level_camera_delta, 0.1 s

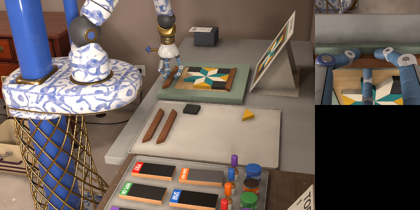R 5 755 1712, 1 100 0, 72 0 69, 31, tips 0 -23 146, 20 11 146, -22 13 147. Base. Camera 1594, -3 46 88, 100 7 0

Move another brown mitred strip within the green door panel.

R500491500500500500484t500504499i496498499m506496497 B500500500
